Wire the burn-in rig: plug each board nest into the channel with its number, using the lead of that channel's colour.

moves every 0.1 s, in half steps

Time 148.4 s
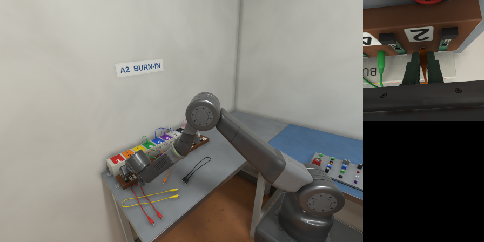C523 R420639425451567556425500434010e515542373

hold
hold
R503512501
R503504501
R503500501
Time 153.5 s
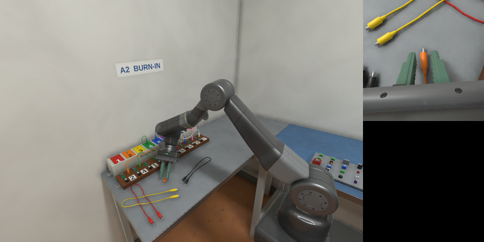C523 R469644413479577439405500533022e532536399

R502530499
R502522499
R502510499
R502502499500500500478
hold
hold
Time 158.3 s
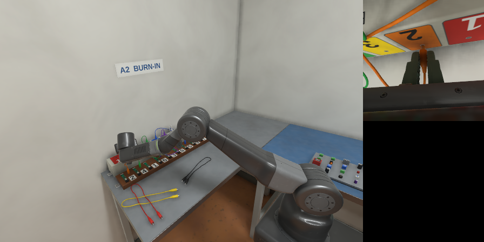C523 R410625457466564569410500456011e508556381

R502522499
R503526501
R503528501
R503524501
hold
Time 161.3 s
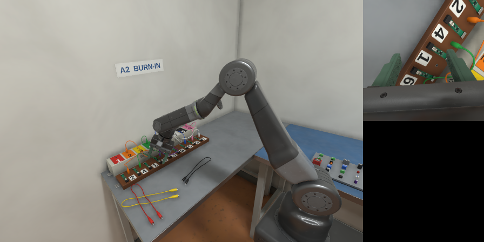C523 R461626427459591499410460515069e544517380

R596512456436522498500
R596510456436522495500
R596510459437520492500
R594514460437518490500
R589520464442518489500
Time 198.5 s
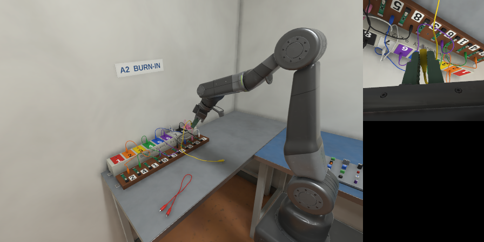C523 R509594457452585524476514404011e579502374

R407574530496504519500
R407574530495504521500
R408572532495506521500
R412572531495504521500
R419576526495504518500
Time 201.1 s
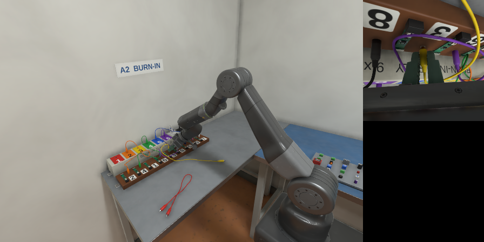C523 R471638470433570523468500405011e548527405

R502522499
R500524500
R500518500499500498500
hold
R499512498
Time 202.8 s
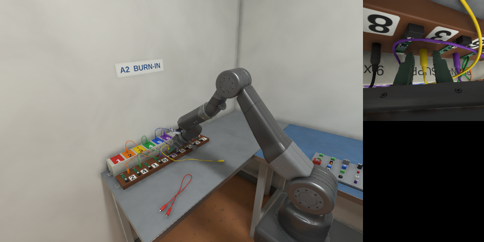C523 R471639470433571523468500405028e547528405

R503496498
R515480494
R533460487500500500509
R559448479500500490500
R580452475499498477500
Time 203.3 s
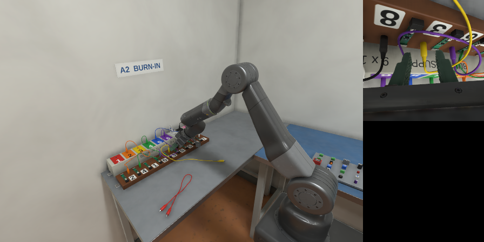C523 R478632468435573523468501405037e553521401

R585472471497496461500
R584496474497494449500
R582506475496494445500
R584508477496494445500
R584506477496492445500
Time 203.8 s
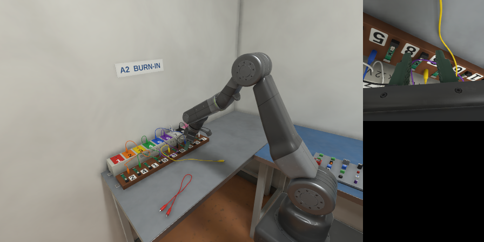C523 R499630461467593518475509404037e558515392

R584506477493492444500
R584504477490494444500
R584502477490494444500
R585502476490492444500
R584500474489492445500
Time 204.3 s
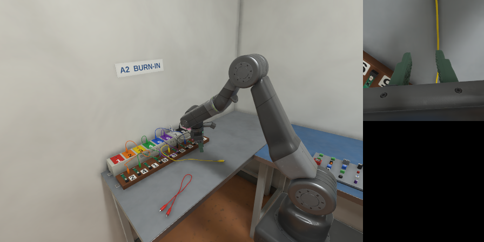C523 R521631456516598510487512402037e554516392

R582498475489492445500
R582498475487492446500
R579502477486494447500
R573510479488496450500
R552524484491496465500
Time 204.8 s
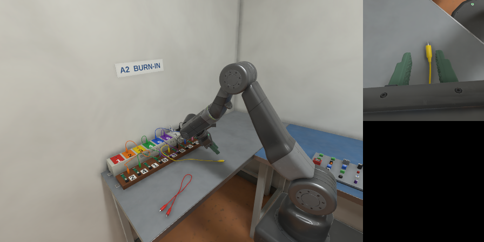C523 R543631449561580502498504400037e547522396

R529532490494498480500
R514522495
hold
hold
hold
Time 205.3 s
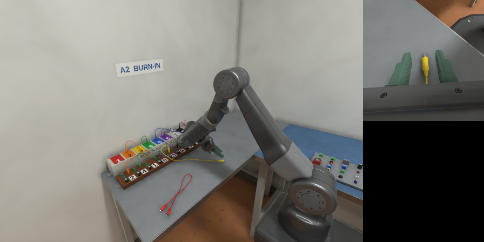C523 R549636448570571500500500400037e544526399

R501514497500498500485
R501530497
R501538497
R502538499
R502534499
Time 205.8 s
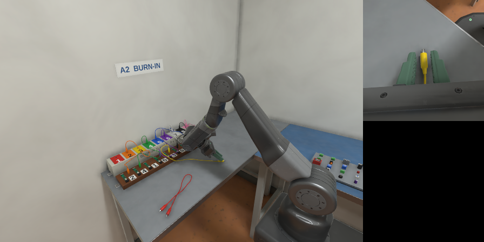C523 R548644447571571500501500400022e540530401

R502526499
R501514497
hold
hold
R500502500500500500478
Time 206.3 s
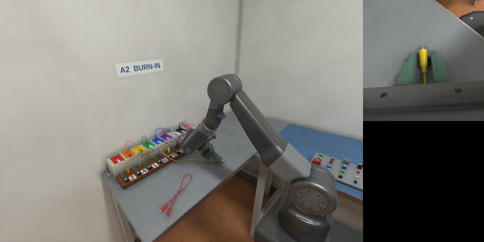C523 R549647447571571500501500400022e539532403

hold
hold
hold
R502502499
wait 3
R493478500502500503500
R479454502504500509500
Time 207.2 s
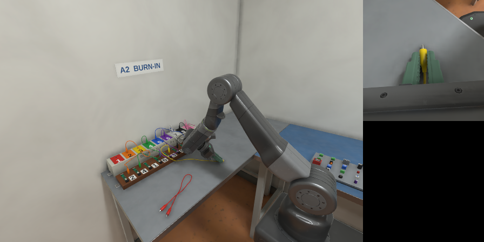C523 R548646448571571501501500400011e539531402

R447442504510504518500
R415444510515506529500
R394454514516508535500
R386464515519508538500
R385468516519510538500
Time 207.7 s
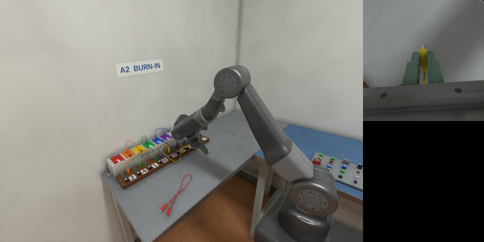C523 R524633451550586508493513401011e543524393

R382466515517510539500
R382466515515510540500
R382466515515510540500
R383466517514510541500
R385466516514510541500
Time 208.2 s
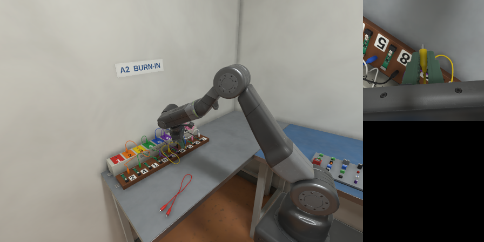C523 R495624455521596518479522405011e541523389

R384464514514510541500
R382462515512510543500
R383462517510510544500
R383462517509510542500
R383462517509510542500
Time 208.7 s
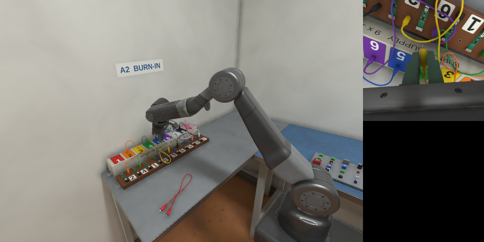C523 R459613459482594529459519411011e536526388

R380464516509510545500
R381470518507510546500
R387484522506508547500
R409522526506508544500
R438558526504506538500
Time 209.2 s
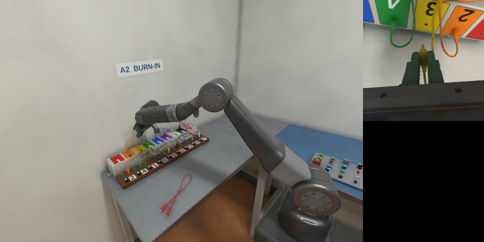C523 R428609465449578537446505416011e528534389

R468568517501504523500
R491556508502502511500
R501532502
hold
hold
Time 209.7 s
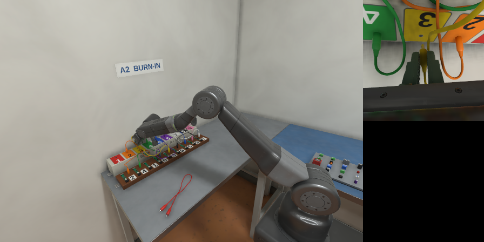C523 R423621467442571539444500417011e523540392

hold
hold
hold
R506498501
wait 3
R504508499497500499500
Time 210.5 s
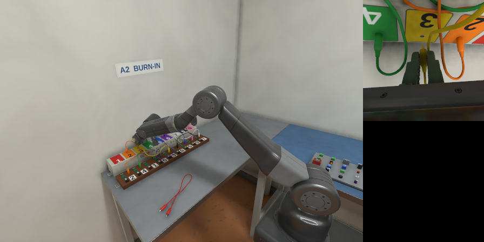C523 R424621467442571539444500417011e524540392

R504516499
R503518501
R502514499
R502512499
R503510501
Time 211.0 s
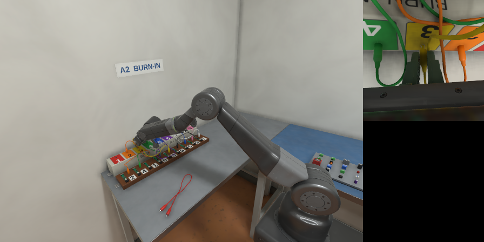C523 R424625467442572539444499417011e523542393

R504514499
R504520499
R504526499
R504526499
R504526499
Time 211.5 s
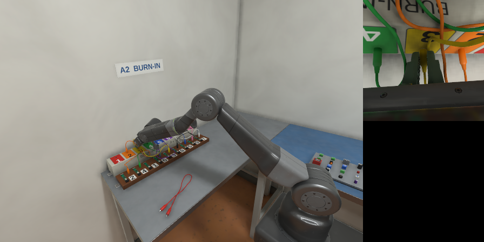C523 R424627468441570539444499417011e522543393

hold
R504512499
R504504499
R504500499
R506496498
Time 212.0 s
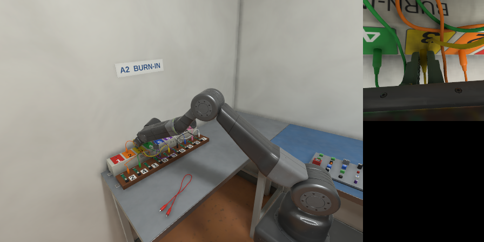C523 R424627468441571539444499417011e522543393

hold
hold
R506498498499500498510
R506498498499500498517
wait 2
R504498499
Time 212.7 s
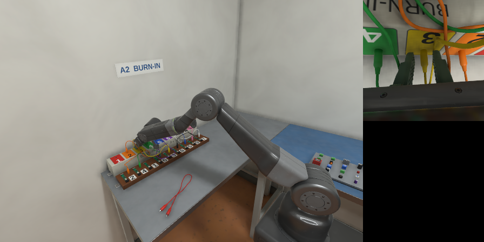C523 R424627467442572538444499417028e522543393

R503496498
R517478489
R535454476498500501509
R551444453486506505500
R559454431470514506500
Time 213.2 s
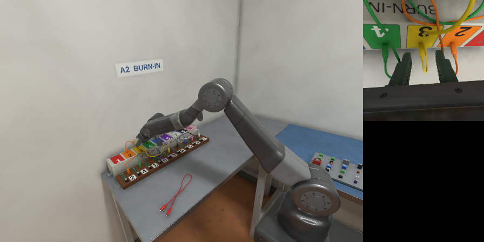C523 R432618460442573535442492419037e529533389

R555480414456522506500
R546504408447528507500
R541516407441532506500
R541516407440532505500
R542516409441532502500
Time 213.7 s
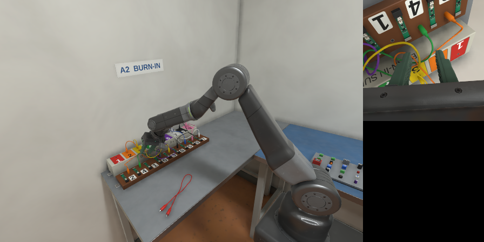C523 R443620438443581514426458448037e539522382

R543516407441532499500
R542516406442532496500
R542516406442532493500
R541516407443532491500
R541514407443534488500
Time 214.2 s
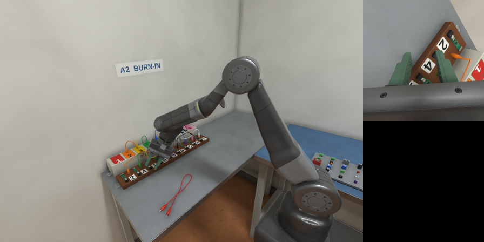C523 R455624410447583484415447505037e545516378

R542512406442534486500
R543512407444532485500
R542512409444530482500
R542514409445530480500
R541518411445530477500
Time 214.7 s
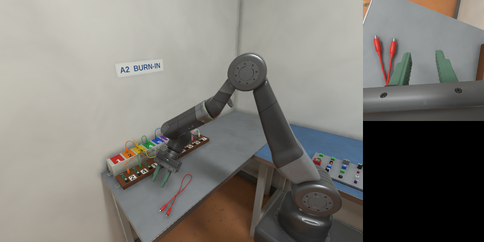C523 R466628385451577458418477552037e548514375

R539524415450526476500
R529534439463518482500
R518538466479510490500
R507526485491504497500
hold
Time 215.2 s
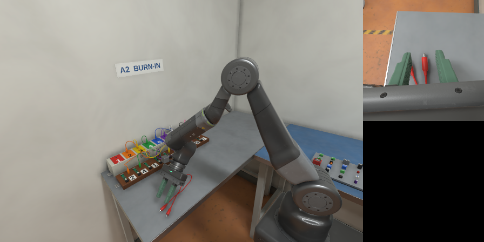C523 R471636374454570446424500565037e544517377

hold
hold
R503498501500500500485
hold
hold
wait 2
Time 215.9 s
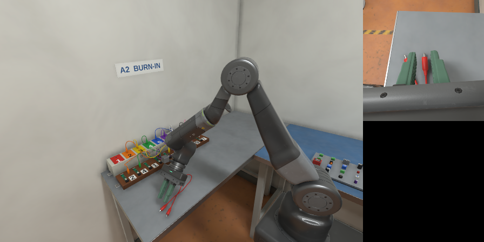C523 R471636374454570446424500565022e544517377

hold
R502508499
R502524499
R500534500
R500538500500498500500
R500534500
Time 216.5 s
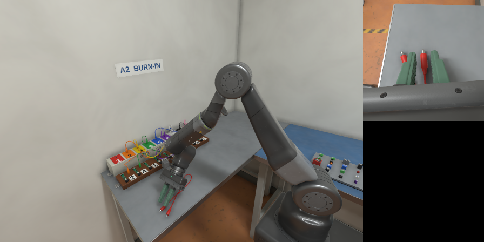C523 R471643374454570446423500564022e539521379

R500528500
R502518499
R503508501
hold
hold
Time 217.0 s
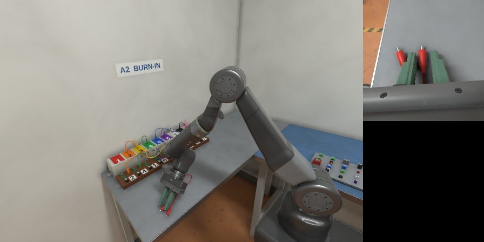C523 R471647374454570445423500564022e536523381

R503502501502500499478
hold
hold
hold
hold
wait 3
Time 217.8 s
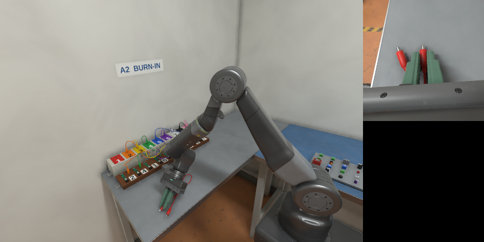C523 R471647374455571446423500564010e536523381

R500476507504498499500
R496450519513496501500
R487436548531490506500
R477440576547484509500
R471448592554480509500
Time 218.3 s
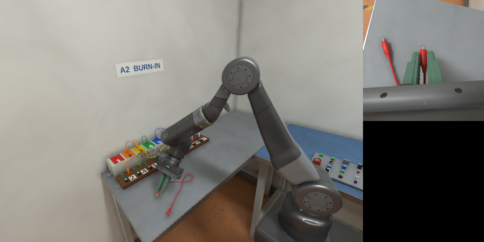C523 R468636384456579458419484557010e544517376

R469456596558478507500
R468460599561476504500
R468460599560476503500
R469458601560476500500
R469458601560474495500
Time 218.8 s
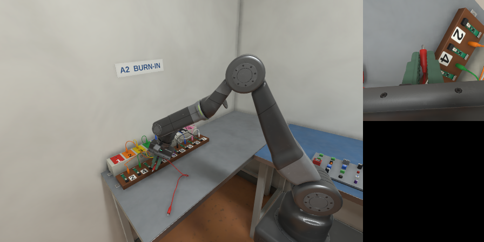C523 R458623414459591500410459516010e546515373

R470458598559474494500
R470460598559474491500
R472464594560474488500
R473474588558476485500
R476496579558478482500
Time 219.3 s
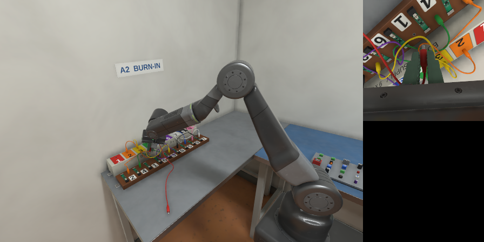C523 R450614439465585539407473475010e540519375

R479520565557478481500
R484554540551480479500
R487580521544484482500
R493580507527488489500
R498560501511494495500
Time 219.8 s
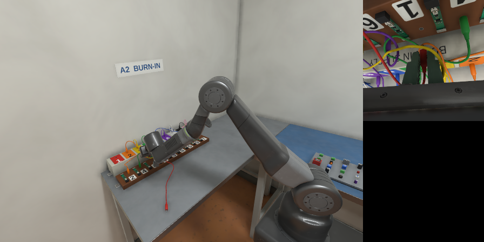C523 R446631447469571563410500456010e527530380

R503530501
hold
hold
R503498501
hold
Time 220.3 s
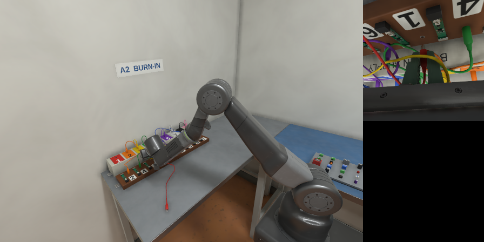C523 R446634447469571563410501456010e526532381

hold
hold
hold
hold
hold
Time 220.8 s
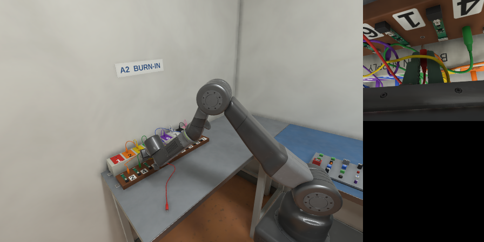C523 R446634447470571563410501456010e526533381

hold
hold
hold
R503508501503500501500
R503516501504500499500
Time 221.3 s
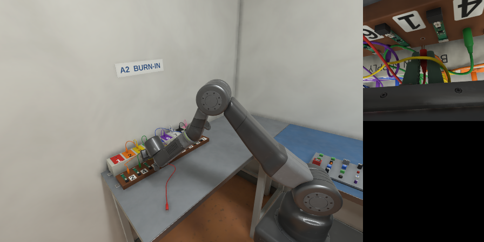C523 R446634447470571564410501456010e525533381

R503516501
R503512501
R503512501
R502514499
R502514499
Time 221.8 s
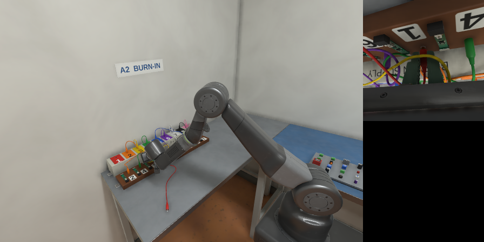C523 R446638447470570565410502456010e524535382

R503518501
R503520501
R503522501
hold
hold
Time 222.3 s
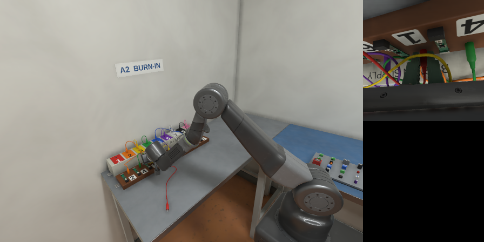C523 R446640447469569566410502456010e523536383

R503512501
R503506501
R503500501
R503498501
hold
